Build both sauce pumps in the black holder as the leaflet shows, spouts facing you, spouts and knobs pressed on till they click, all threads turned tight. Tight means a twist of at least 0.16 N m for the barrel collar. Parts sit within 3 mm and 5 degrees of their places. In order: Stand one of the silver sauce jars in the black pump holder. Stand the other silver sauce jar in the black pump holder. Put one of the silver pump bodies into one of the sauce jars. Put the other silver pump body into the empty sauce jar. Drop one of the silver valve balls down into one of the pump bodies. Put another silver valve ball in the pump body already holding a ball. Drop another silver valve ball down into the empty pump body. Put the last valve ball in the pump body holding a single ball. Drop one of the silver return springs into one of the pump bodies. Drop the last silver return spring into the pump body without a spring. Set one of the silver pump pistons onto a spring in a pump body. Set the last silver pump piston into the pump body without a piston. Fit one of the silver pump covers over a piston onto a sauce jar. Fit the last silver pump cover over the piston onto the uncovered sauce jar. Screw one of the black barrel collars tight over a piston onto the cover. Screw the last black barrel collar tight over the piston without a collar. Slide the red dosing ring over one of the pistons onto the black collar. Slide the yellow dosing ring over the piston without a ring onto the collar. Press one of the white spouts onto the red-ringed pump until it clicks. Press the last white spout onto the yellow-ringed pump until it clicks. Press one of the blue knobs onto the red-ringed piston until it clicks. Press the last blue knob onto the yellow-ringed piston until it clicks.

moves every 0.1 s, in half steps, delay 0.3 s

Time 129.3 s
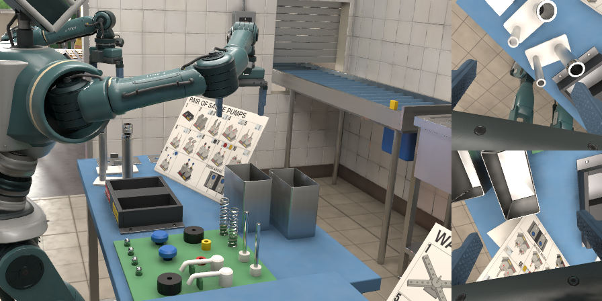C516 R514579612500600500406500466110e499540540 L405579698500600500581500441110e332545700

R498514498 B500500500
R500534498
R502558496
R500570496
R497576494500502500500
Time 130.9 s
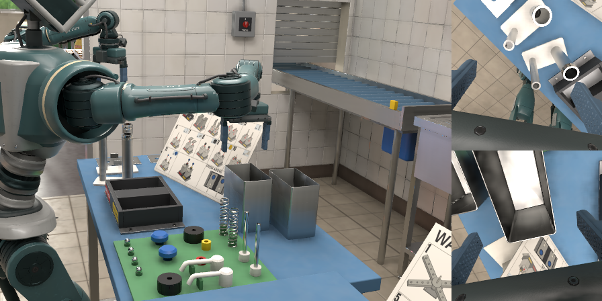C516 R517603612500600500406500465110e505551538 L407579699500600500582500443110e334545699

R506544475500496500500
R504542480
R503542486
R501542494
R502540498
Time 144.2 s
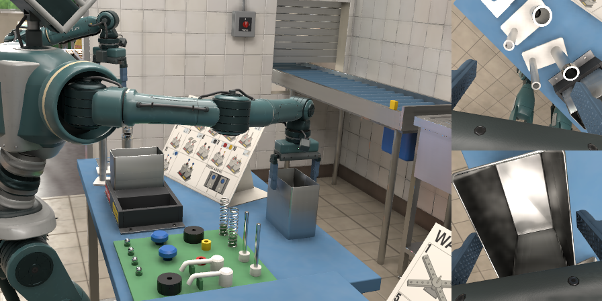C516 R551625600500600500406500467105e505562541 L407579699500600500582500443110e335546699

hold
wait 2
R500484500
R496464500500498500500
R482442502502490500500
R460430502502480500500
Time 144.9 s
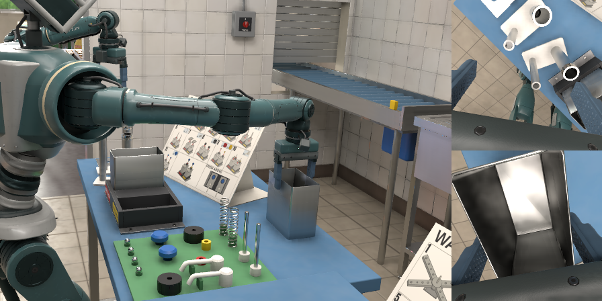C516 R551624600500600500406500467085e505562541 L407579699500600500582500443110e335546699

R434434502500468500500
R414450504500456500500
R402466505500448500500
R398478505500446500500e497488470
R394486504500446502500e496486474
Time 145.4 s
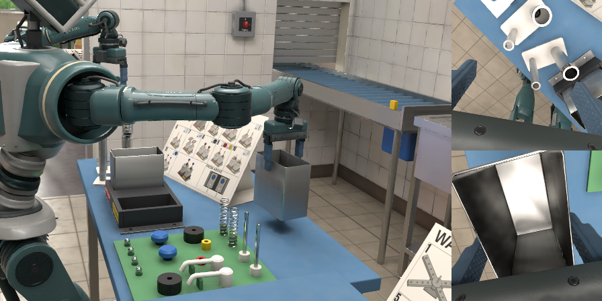C516 R541610600500600500414500449085e505556534 L407579699500600500582500443110e335546699

R394490504500446502500e496490480
R394494502498444500500
R396494499500444500500
R395500495500444502500
R395502491500446502500
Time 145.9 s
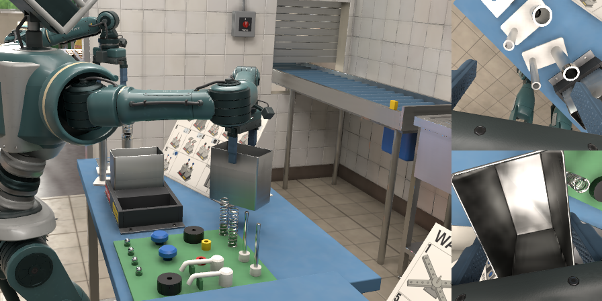C516 R512606601500600500450500413085e504553526 L407579699500600500582500443110e335546699

R394502486500446500500
R398504479500446500500
R403504473498448500500
R413504470498452502500
R433504474500464502500e500496502
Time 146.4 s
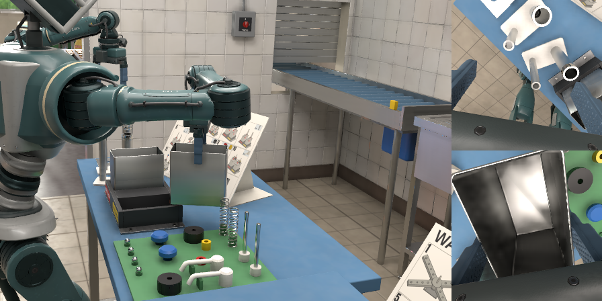C516 R484606598501600501500501400085e504553525 L407579699500600500582500443110e335546699

R454502480500476502500e500496502
R477500490500488500500e500498504
Re500498502
R500498500
hold
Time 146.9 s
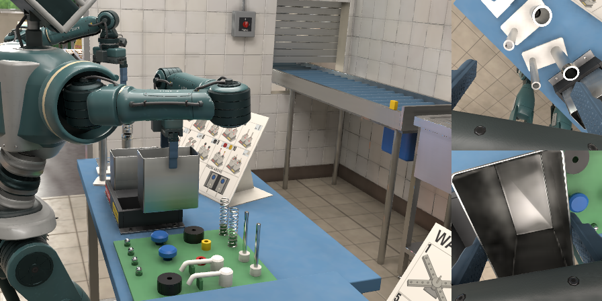C516 R466608591500600501534501406085e504553526 L407579699500600500582500443110e335546699

R498496502498500500500
R489496513496500500500
R478496526494500501500
R469494537492500501500
R462494544490500503500
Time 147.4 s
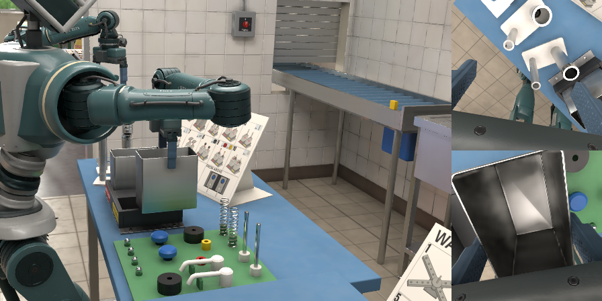C516 R465608591500600499535499406085e504553527 L407579699500600500582500443110e335546699

R458494546490500503500
R460494544490500503500
R465494539490500501500
R471498533492500501500e485492560
R482506520e493498531
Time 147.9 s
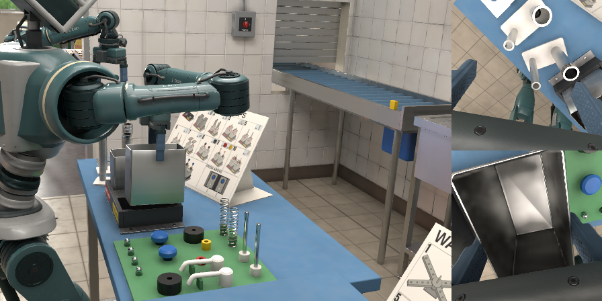C516 R456607602498600490535492407085e505552547 L407579699500600500582500443110e335546699

R495514507e497504510
R504512504
R509504505
R507498507
R505498506502500500500
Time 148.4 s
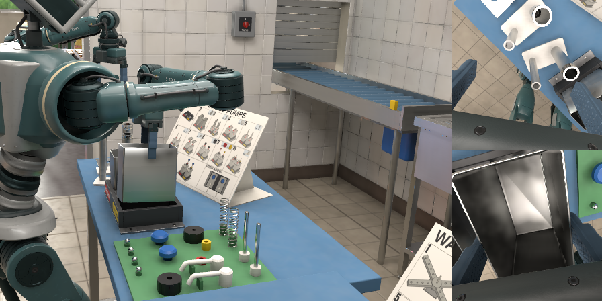C516 R451609608498599486535488407085e502552559 L407579699500600500582500443110e335546699

R502502496508500497500
R499508488516500497500
R499512484520500496500
R499512484518500496500
R497508488512500497500
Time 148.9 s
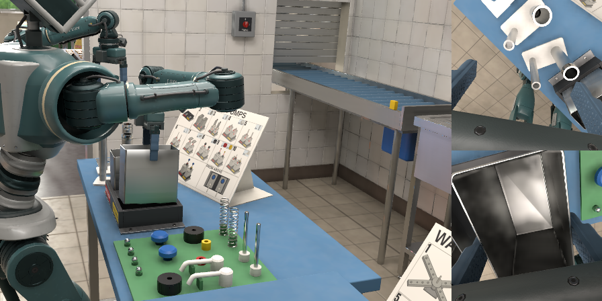C516 R451610608498599489535490407085e502552558 L407579699500600500582500443110e335546699

R495506492
hold
hold
R500498498
hold
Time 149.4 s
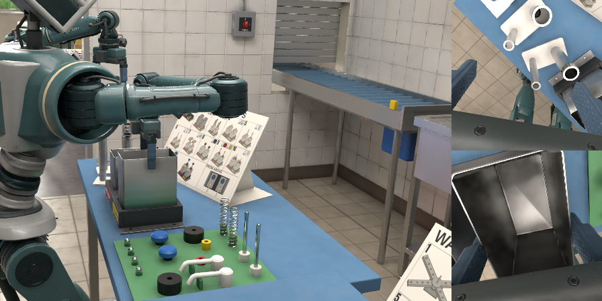C516 R451614605500600500534500406085e504554552 L407579699500600500582500443110e335546699

R500500498
R498514500
R500528500
R500532500
R500530500
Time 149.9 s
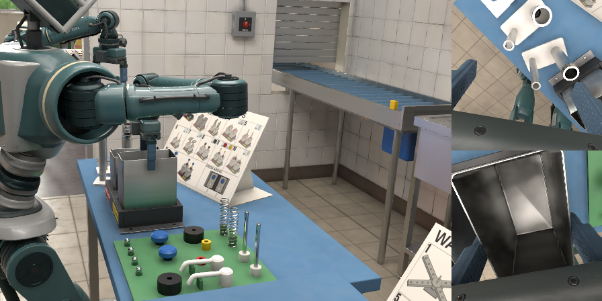C516 R451614604500600500534500406085e504554551 L407579699500600500582500443110e335546699

R500524500
R500514500
hold
R500502498
hold
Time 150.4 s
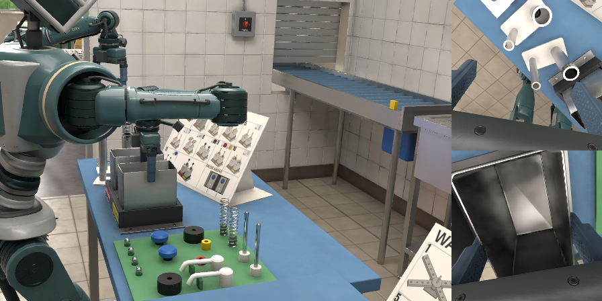C516 R451623605500600500534500406085e504559552 L407579699500600500582500443110e335546699

hold
R500498500500500500500
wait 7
R500500500500500500516 L503512488500502500460
R500498500 L506526475500504500460
R500484500 L509540461500508500460
R500466500 L509552449500510500466
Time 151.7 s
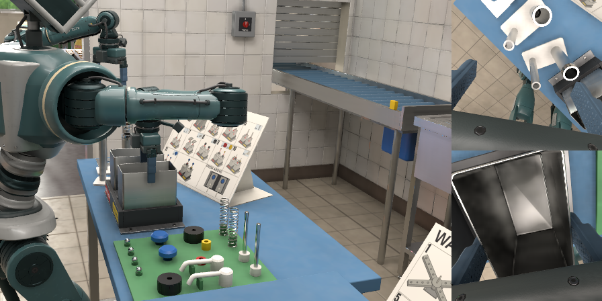C516 R451623604500600500534500406085e504560552 L407579699500600500582500442109e335546699

R498446498 L511560441500510500500
R502432496 L512564437500512500500
R517430486 L512562439498512500500
R536436473500500498500 L513554445498510500500
R553444459502502496500 L510542457500508500500
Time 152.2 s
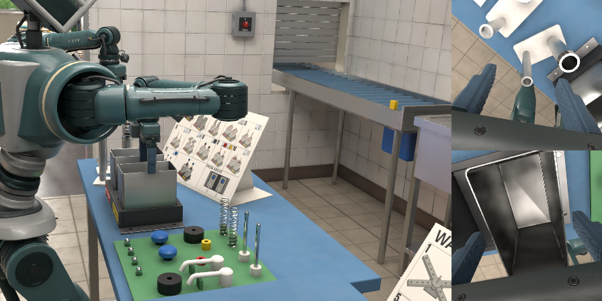C516 R450614604500600500534500406101e504556551 L409592686500600501577500436064e336548700

R566452448502504496500 L505528471500506500500
R573458441500504496500 L503514486
R577462439500504496500e484492393
R577466439501504494500 Le500490498
R577468439501504494500
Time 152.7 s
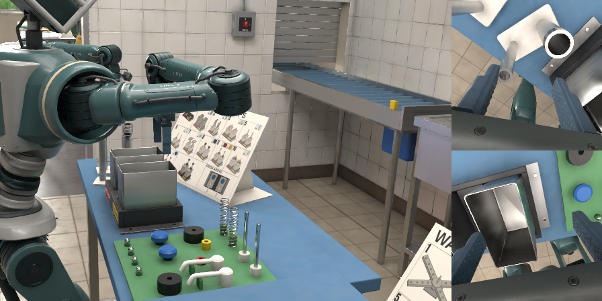C516 R464598594503600502533501405101e505549534 L411604674500600500571500430062e341551702

R579470437499502494500 L500498500
R579472437499502494500
R579474439501504494500
R581474436501504494500
R581474436501504494500
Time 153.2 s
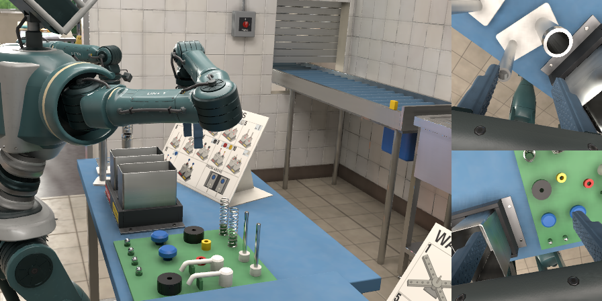C516 R485589577507600502530500405101e498550506 L412604674500600500572500430062e342550701

R579476437499504494500
R575478441499504494500
R569480445501504494500
R554486457
R537490470
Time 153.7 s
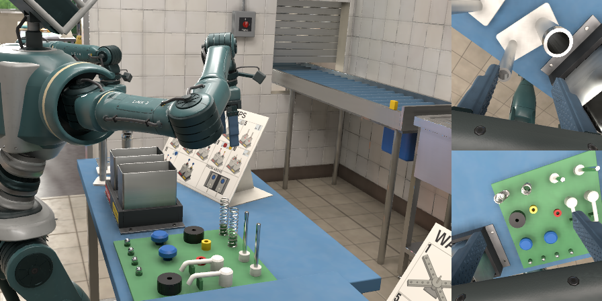C516 R507582560512599504527500404101e489554490 L411604674500600500572500430062e341550701

R519494488500502498500
R506498497
hold
hold
L514506503
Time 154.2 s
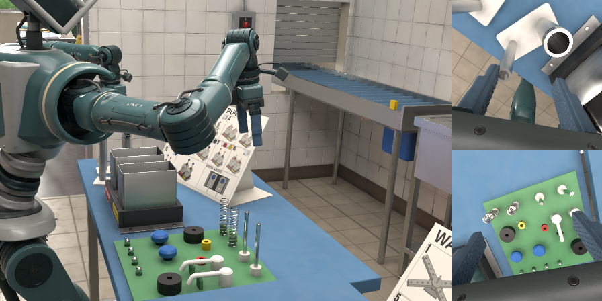C516 R518578552515599504525501403101e485556485 L411604674500600500572500430062e342550701

L531512505
L541516506500502500500
L543518504
L539520505
L533522505
L518528502
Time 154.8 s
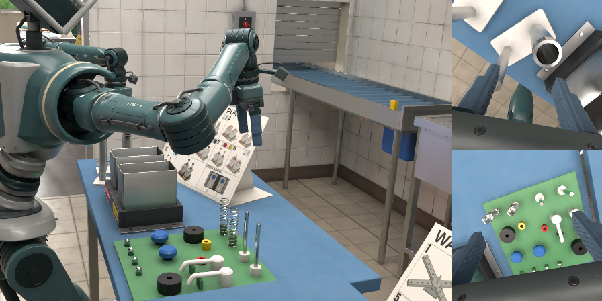C516 R518578552515599504524500403101e485556485 L417606675500600500571500430062e347551702

L506534501
L502534500
L500528500
L500518500
hold
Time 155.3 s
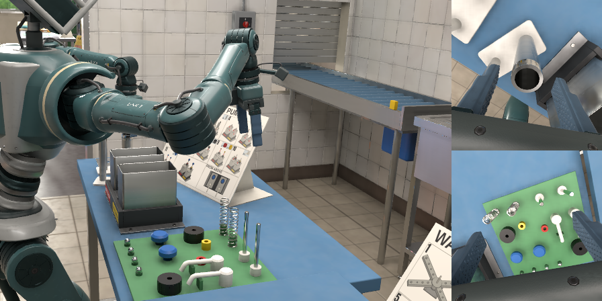C516 R518578552515599504525500403101e485556485 L424613676500600500571500429062e354553703

hold
L500498500500500498462
hold
hold
hold
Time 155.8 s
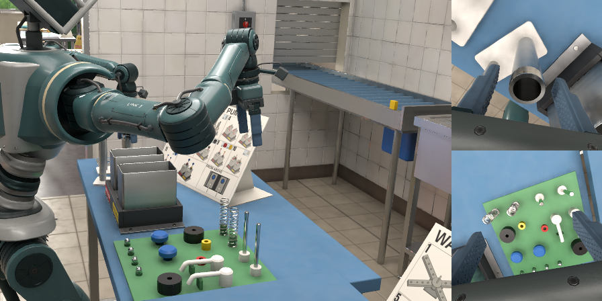C516 R518578552515599504525500403101e485556485 L424618676500600500571500429062e354555703

hold
hold
L500500500500500500500
hold
hold
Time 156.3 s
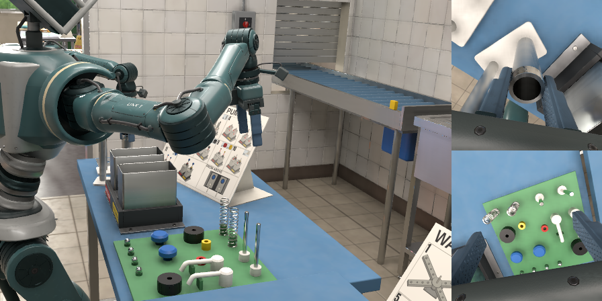C516 R518578552515599504525500403101e485556485 L424617676500600500571500429035e354555703

L500484500
L500466500
L500448500
L500432498
L500414498
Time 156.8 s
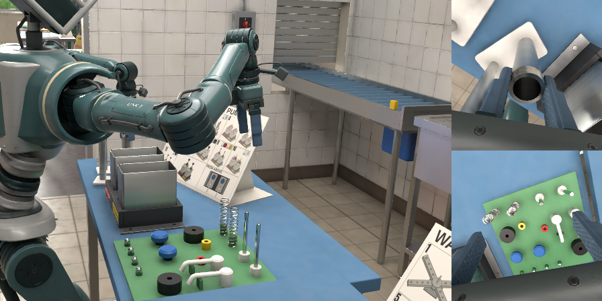C516 R518578552515599504525500403101e485556485 L424615676501600500571499429035e354554703

L500402498e503456494
L501396494
L507398485
L517410466500496500500
L525422444500492500500
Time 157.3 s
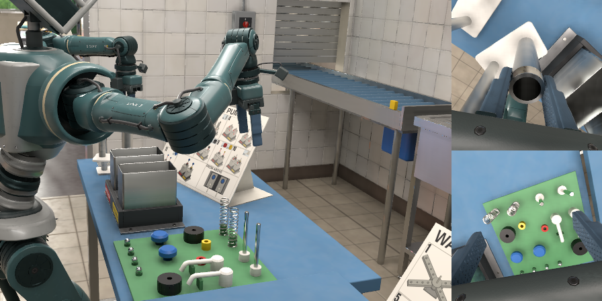C516 R518578552515599504525500403101e485555485 L424594675500600500571500430035e353547702

L533440425500490500500e560450480
L540458414500488500500e568452476
L544474410500486500500e576458469
L546484407498486500500e577466465
L546492405498488500500e577470461
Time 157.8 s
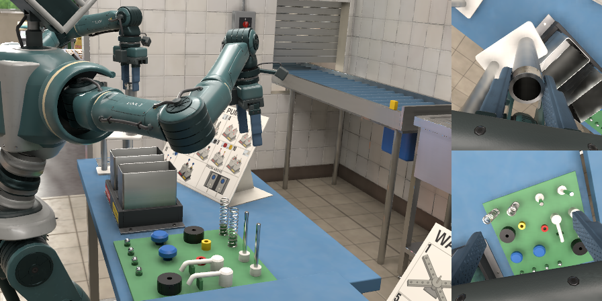C516 R518578552515599504525500403101e485555485 L430573662500600500575500434035e364534699

L546498405500488500500e578472453
L544504406500488500500e576476449
L544506406500488500500e573480443
L544508406500486500500e571484439
L544512408498486500500e568488436
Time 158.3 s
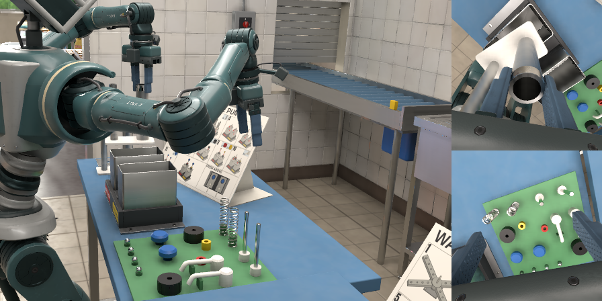C516 R518579552515599504525500403101e485555485 L443570636500600500583500445035e385525688

L542512412498488500500e562492434
L537512420500490500500e554496435
L529510439500492500500e541498446
L520506460498494500500e525498466
L510502481
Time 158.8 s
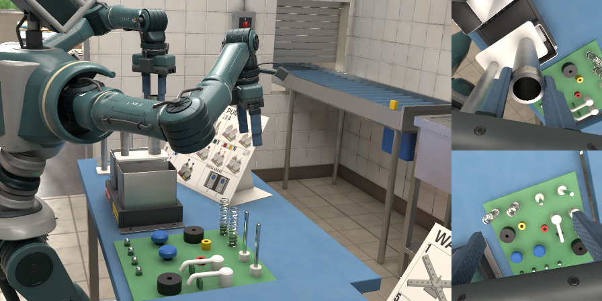C516 R518578552515599504524500403101e485555485 L455574611501600500590499455035e405521671

hold
hold
L498498500
L498498500500500502500
L498496498504500502500
L498496498510502499500
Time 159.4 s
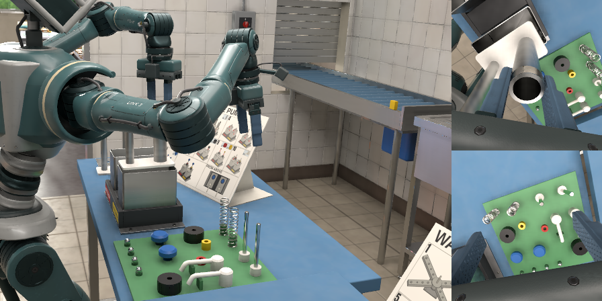C516 R518578552515599504525500403101e485555485 L458575603501600500591499459035e411520663

L498494498514502499500
L498494496516502499500
L498496496516502499500
L498498498512500499500
L500506500506500499500
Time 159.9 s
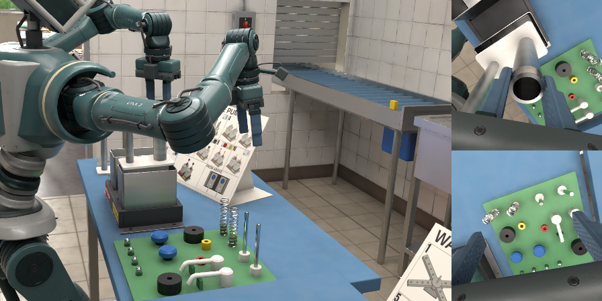C516 R518578552515599504525500403101e485555485 L458575603502600508591502458035e412518660

L500514500
L496512498500500502500
L491504495
L491500495
L494500497496500502500
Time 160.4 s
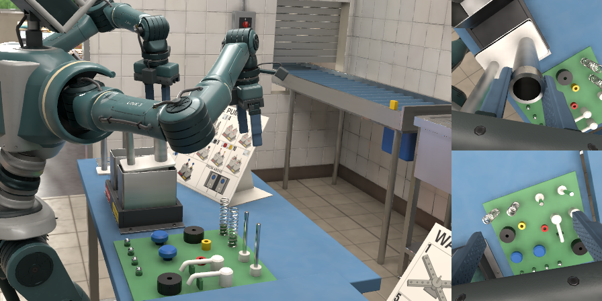C516 R518578552515599504525500403101e485555485 L458577603503599516590504457035e413517656

L499504508488500505500
L502510520482500506500
L502514526480500506500
L502514524482500506500
L504512518488500505500
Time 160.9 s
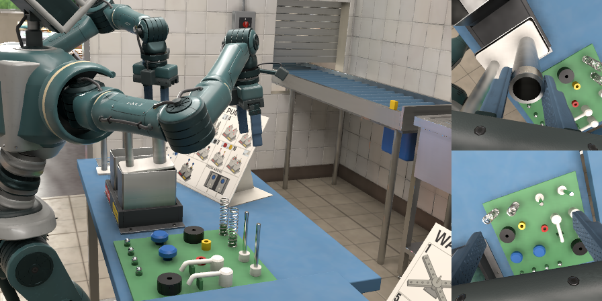C516 R518578552515599504525500403101e485555485 L457578604502599511590503457035e412518657

L503510510494500503500
L502504504
hold
hold
hold
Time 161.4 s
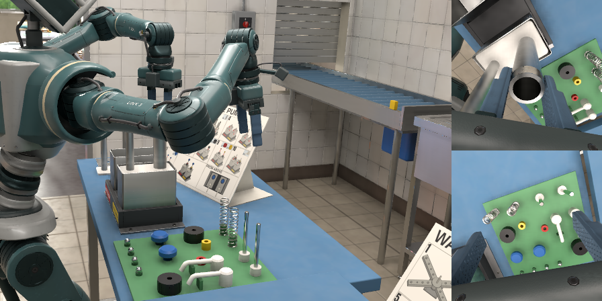C516 R518578552515599504525500403101e485555485 L458582608500600500590500457035e411524667

L500512500
L500530500
L500548500
L500562500
L500572500e512526501
L500576500
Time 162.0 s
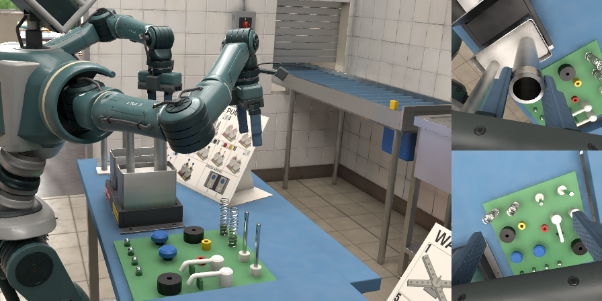C516 R518578552515599504525500403101e485555485 L458585608500600500590500457035e411526667

L500574500
L500570500
L500556500
L500538500
L500518500
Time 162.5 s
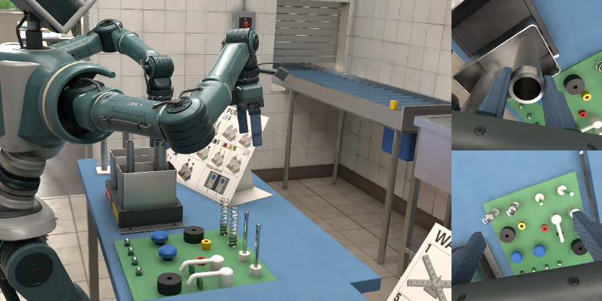C516 R518578552515599504525500403101e485555485 L458605608500600500590500457035e415534668

hold
hold
L502500498
L502504498
hold
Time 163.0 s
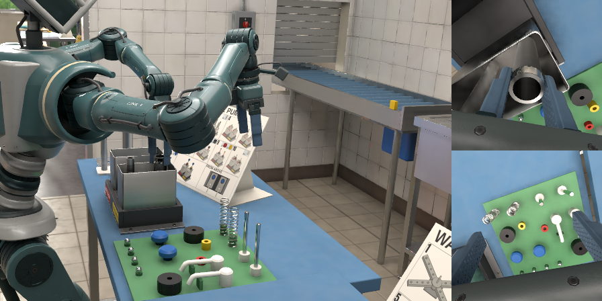C516 R518578552515599504525500403101e485555485 L458614608500600500590500457035e417539668

L500502500
hold
hold
L500498500500500500500
hold
hold
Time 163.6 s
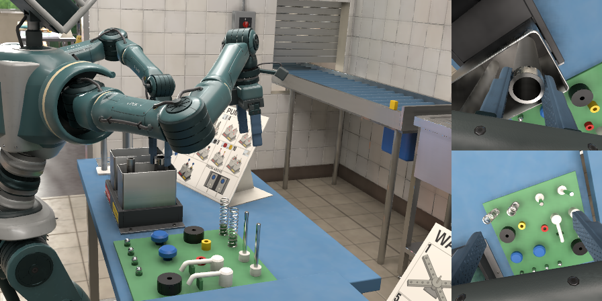C516 R518578552515599504525500403101e485555485 L458615608499600500590501457035e417539667

hold
L500500500500500500518
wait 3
L500494500
L500476500500500498500
L498458502
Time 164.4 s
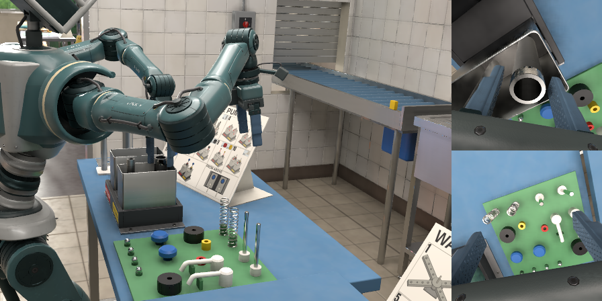C516 R518578552515599504525500403101e485555485 L458615608499600500590501457053e417539667

L493446509
L486446523
L473456553500502500500
L459470578500502500510
L452484591
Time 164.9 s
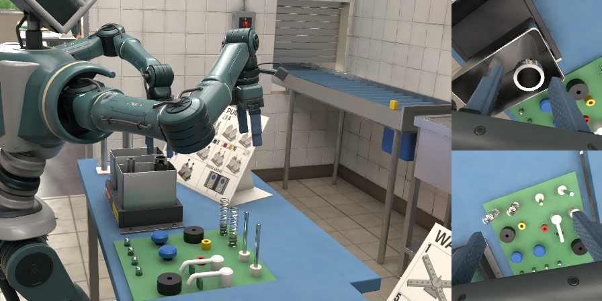C516 R518578552515599504525500403101e485555485 L458607609500600500590500457053e415535668

L450490593500502500500e420496566
L450496595e415498560
L450500595502502502500
L449502597
L449502597
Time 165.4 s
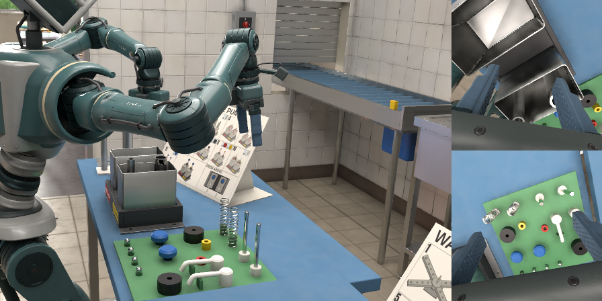C516 R518578552515599504525500403101e485555485 L447599629501600500590499456063e397532685

L448504595500502500500
L448506595e402518527
L450506595502502502500
L450506595
L449508597
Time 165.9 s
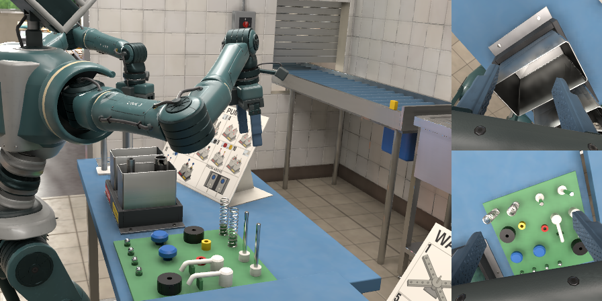C516 R518578552515599504525500403101e485555485 L433599655501600500589499454063e371537698

L449508597502502500500
L448508595
L448510593e433518492
L452510591
L457508580502502502500
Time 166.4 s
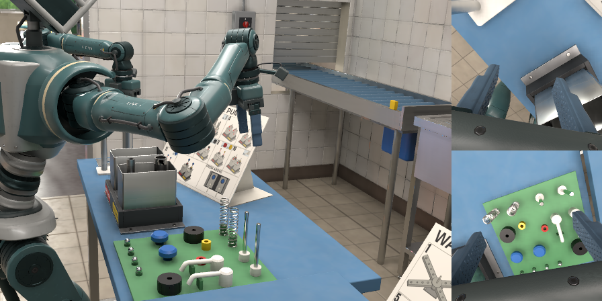C516 R517578552515599504525500403101e485555485 L419601681501600500588499452063e346544701

L467506559
L481502538
L493500517500500500500
hold
hold
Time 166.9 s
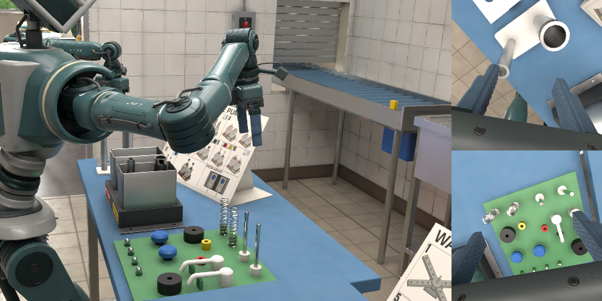C516 R517578552515599504525500403101e485555485 L407604703500600500587500451063e332549699

L500500498
hold
L506502501
L519508506500498500500
L533514509
